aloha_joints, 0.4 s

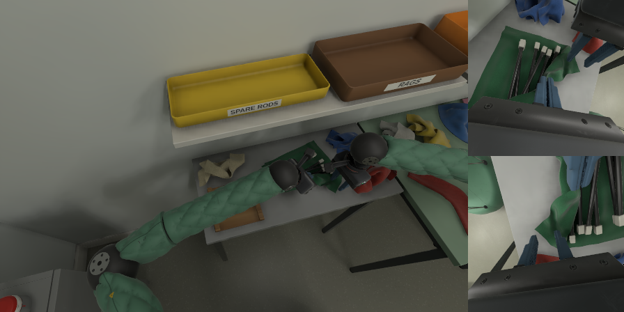R joints 84 52 -81 120 89 -94 -34, 661 -197 35, -2 2 -100, 98 20 -1, 34. L joints 76 34 -78 116 75 -55 8, 704 -103 43, 21 -66 -72, -95 -30 0, 2. Torso joints 452. Base. Camera 417 211 748, 52 -9 -85, -21 -98 -3
[1.323, 0.595, -1.367, 2.016, 1.301, -0.955, 0.146, 0.02, 1.459, 0.906, -1.420, 2.092, 1.557, -1.644, -0.586, 0.31, 0.452, 0.000, 0.000, 0.000]

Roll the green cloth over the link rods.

[1.323, 0.595, -1.367, 2.017, 1.301, -0.955, 0.147, 0.00, 1.458, 0.894, -1.419, 2.092, 1.545, -1.655, -0.846, 0.31, 0.452, 0.000, 0.000, 0.000]
